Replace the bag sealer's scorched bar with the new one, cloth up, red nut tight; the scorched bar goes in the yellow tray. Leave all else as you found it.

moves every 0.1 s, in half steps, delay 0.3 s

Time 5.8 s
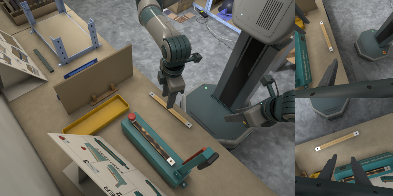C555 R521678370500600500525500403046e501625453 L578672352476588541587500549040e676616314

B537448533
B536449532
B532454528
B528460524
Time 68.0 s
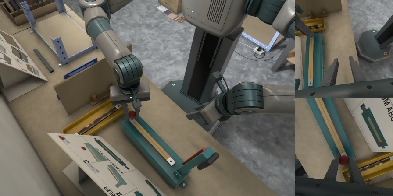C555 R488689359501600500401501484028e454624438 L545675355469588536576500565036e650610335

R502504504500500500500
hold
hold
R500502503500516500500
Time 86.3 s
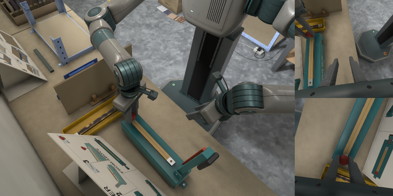C555 R488691359500600500439500421028e457637438 L545675355469588536576500565036e651610335

R500500503500484500511
R500500503500462500500
R499500504500424500500
R499498504500392500500
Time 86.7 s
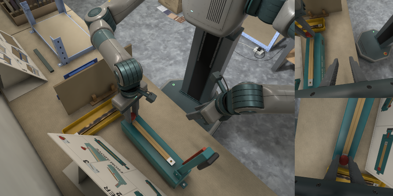C555 R488691359500600500434500425029e457637438 L545675355469588536576500565036e651610335

R499496504500372500500
R500496503500364500500
R500498503500362497500
R500498503500360497500
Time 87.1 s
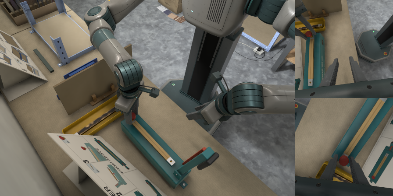C555 R488692360500600500465500406039e456636438 L545675355469588536576500565036e651610335

R499498502498360499500
R500498503498360499500
R500498503500360500500
R500498503500360500500
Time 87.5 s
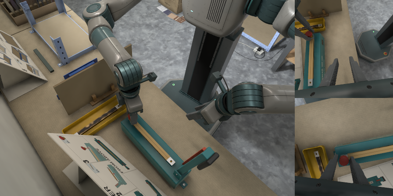C555 R488692360500600501545500411039e456633438 L545675355469588536576500565036e651610335

R500496503498360499500
R500498503498360499500
R499498504498360499500
R500498503500360500500
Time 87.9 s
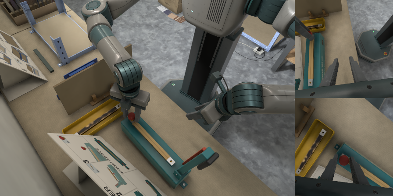C555 R488692359500600501599500483039e455630438 L545675355469588536576500565036e651610335

R500498503500360500500
R500498503500360500500
R500498503498360499500
R499498504500360500500
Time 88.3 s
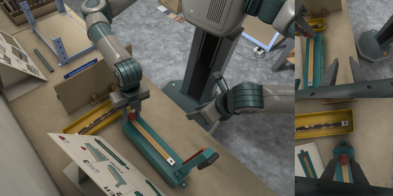C555 R488692360500600500579500562039e455627438 L545675355469588536576500565036e651610335

R499498504500362500500
R500498503500362500500
R500498503501360498500
R500498503501360498500
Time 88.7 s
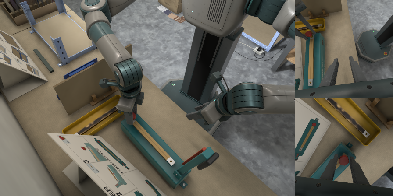C555 R488692359500600500517500598039e454626438 L545675355469588536576500565036e651610335

R500498503500360500500
R500498503498360499500
R500496503498360499500
R499496504500368500500
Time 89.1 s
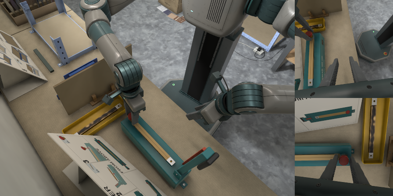C555 R488692360500600501431500573039e454624438 L545675355469588536576500565036e651610335

R500498503500406500500
R500498503
hold
R500498503500498500461
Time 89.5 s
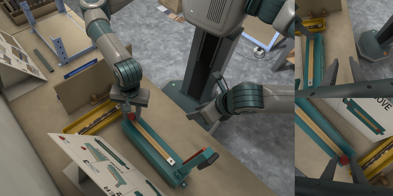C555 R488691360500600500400500501039e454623438 L545675355469588536576500565036e651610335

hold
hold
hold
R500498503500502500500
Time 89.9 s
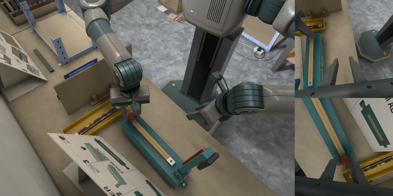C555 R488692359500600501401500488029e454623438 L545675355469588536576500565036e651610335

R500500503500516500500
R500500503500536500500
R500500503500574500500
R500500503500608500500
R500500503500630500500e503518500
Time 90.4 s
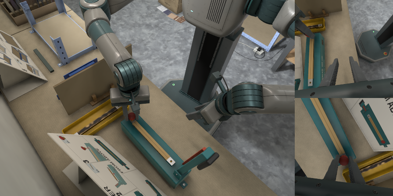C555 R488692359500600501400500490028e454623438 L545675355469588536576500565036e651610335

R500500503500638500500
R500500503500640500500
R500500503502640501500
R500500503502640501500
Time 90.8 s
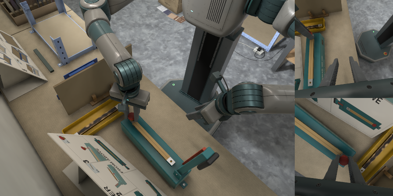C555 R488692359500600500410500543028e454624438 L545675355469588536576500565036e651610335

R500500503502640501500
R500500503502640501500
R500500503502640501500
R500500503502640501500
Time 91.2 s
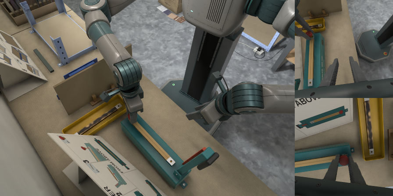C555 R488692359500600500471500596028e454626438 L545675355469588536576500565036e651610335

R500500503502640501500
R500500503502640501500
R500500503500640500500
R500500503500640500500
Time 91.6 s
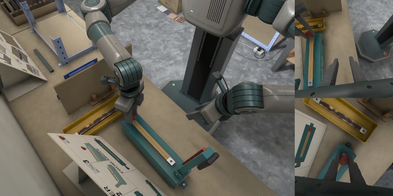C555 R488692359500600500560500580028e455628438 L545675355469588536576500565036e651610335

R500500503500640500500
R500500503500640500500
R500500503500640500500
R500500503500640500500
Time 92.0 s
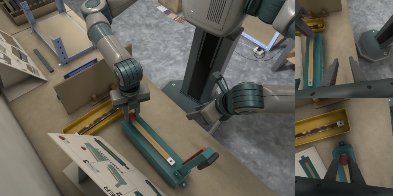C555 R488692359500600500600500510028e455629438 L545675355469588536576500565036e651610335

R500500503500640500500e508522496
R500500503500640500500
R500500503500640500500
R500500503500640500500
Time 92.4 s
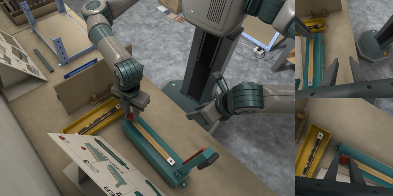C555 R488692359500600500581500441028e455631438 L545675355469588536576500565036e651610335

R500500503500640500500
R500498503500640500500
R500498503500632500500
R500498503500594500500
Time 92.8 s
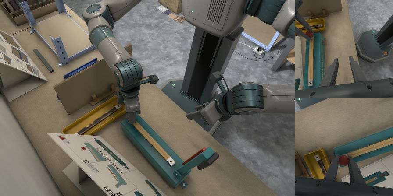C555 R488692359500600500511500401028e456634438 L545675355469588536576500565036e651610335

hold
R499498504500516500500
hold
hold
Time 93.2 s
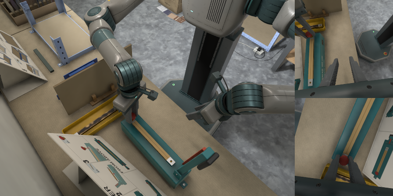C555 R488692359500600500439500421028e457637438 L545675355469588536576500565036e651610335

R499498504500484500511
R500498503500462500500
R500498503500424500500
R500498503500394500500
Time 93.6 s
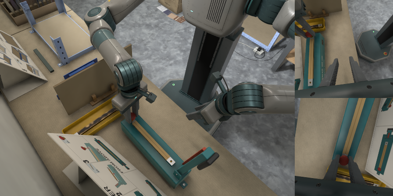C555 R488692359500600500434500425028e457637438 L545675355469588536576500565036e651610335

R500498503500372500500
R499498502500364500500
R500498503498360499500
R499498504498360499500
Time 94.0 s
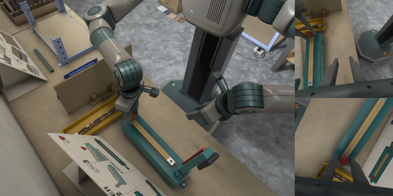C555 R488692360500600500474500403039e456635438 L545675355469588536576500565036e651610335

R500498503498360499500
R500498503500360500500
R500498503500360500500
R500496503500360500500
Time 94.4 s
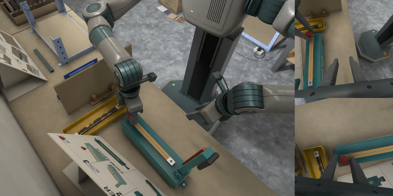C555 R488692359500600500554500416039e455632438 L545675355469588536576500565036e651610335

R500498503498360499500
R500498503498360499500
R499498504500360500500
R500498503500360500500
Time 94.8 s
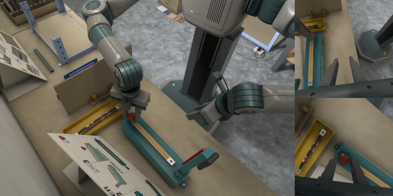C555 R488692359500600500599500483039e455629438 L545675355469588536576500565036e651610335

R500498503500360500500
R500498503501360498500
R499498504501360498500
R499498504500362500500
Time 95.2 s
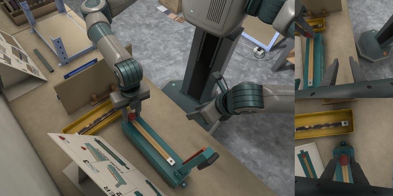C555 R488692360500600500585500553039e455628438 L545675355469588536576500565036e651610335

R500498503498362499500
R500498503498360499500
R500498503500360500500
R500498503500360500500
